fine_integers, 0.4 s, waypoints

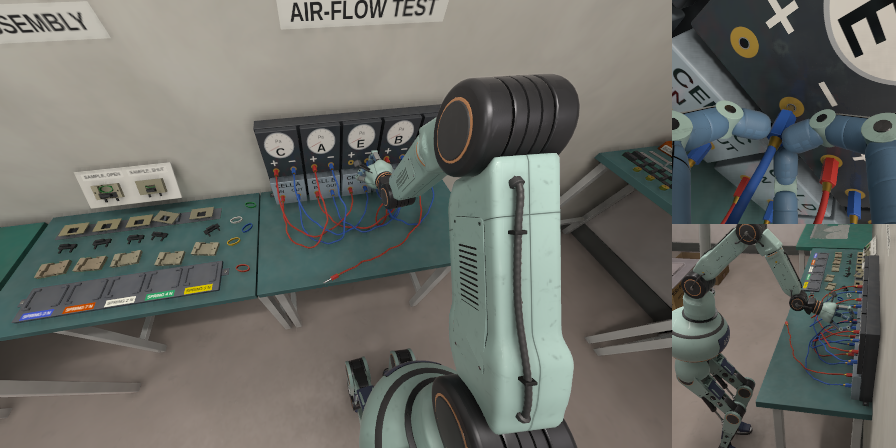R 662 -33 164, 93 2 -36, 17 -90 41, 14, tips 0 -19 133, 7 4 127, -16 10 133. Base. Head -10 54. Camera 46 197 693, 58 -10 -81, -17 -98 0
66225,-3308,16446,23412,5594,16135,1432,0,-1892,13321,668,399,12667,-1557,1049,13337,0,0,0,-1746,9427

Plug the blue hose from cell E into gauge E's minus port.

65429,-3395,16320,23345,5559,16244,2164,0,-1681,13211,1413,852,13238,-1482,876,13232,33,0,2,-1769,9402
